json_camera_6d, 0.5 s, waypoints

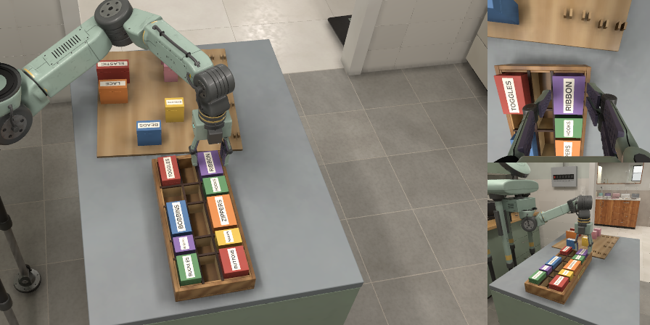R -84 -13 1539, -8 64 76, 97 -13 21, 61. Base. Camera 2136, 8 -64 -76
{"arm": {"position": [-0.084, -0.013, 1.539], "rotation": [-0.235, -0.755, 0.612, 0.969, -0.129, 0.212], "gripper": 0.061}, "base": [0.000, 0.000, 0.000]}

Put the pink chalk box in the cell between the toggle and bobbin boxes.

{"arm": {"position": [-0.111, -0.112, 1.573], "rotation": [-0.538, -0.670, 0.512, 0.840, -0.371, 0.397], "gripper": 0.061}, "base": [0.000, 0.000, 0.000]}
